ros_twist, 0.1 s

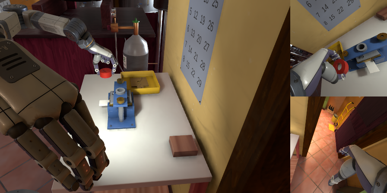R 623 -36 398, 0 0 -100, 100 0 0, 96, tips 15 -12 123, 21 106 124, 4 106 125, -13 107 122, -28 104 102. L 301 563 158, 0 0 -100, -76 -65 0, 47, tips 15 -16 124, 24 -78 125, 6 -78 125, -10 -43 56, -22 -41 51. Base. Camera 785 -161 598, -30 77 -56, 92 38 3

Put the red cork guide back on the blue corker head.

right_twist: {linear: {x: 0.000, y: 0.000, z: 0.000}, angular: {x: 0.00, y: 0.00, z: 0.00}}
right_gripper: {position: 0.096}
right_thumb: {thumb_x: 0.000, thumb_y: 0.000, thumb_z: 0.000}
right_index: {index_x: 0.000, index_y: 0.000, index_z: 0.000}
right_middle: {middle_x: 0.000, middle_y: 0.000, middle_z: 0.000}
right_ring: {ring_x: 0.000, ring_y: 0.000, ring_z: 0.000}
right_little: {little_x: 0.000, little_y: 0.000, little_z: 0.000}
left_twist: {linear: {x: 0.213, y: -0.117, z: 0.010}, angular: {x: 0.00, y: 0.00, z: 0.00}}
left_gripper: {position: 0.031}
left_thumb: {thumb_x: 0.001, thumb_y: -0.022, thumb_z: -0.011}
left_index: {index_x: 0.001, index_y: 0.019, index_z: 0.000}
left_middle: {middle_x: 0.006, middle_y: 0.018, middle_z: -0.008}
left_ring: {ring_x: 0.000, ring_y: 0.000, ring_z: 0.000}
left_little: {little_x: 0.000, little_y: 0.000, little_z: 0.000}
cmd_vel: {linear: {x: 0.000, y: 0.000}, angular: {z: 0.00}}
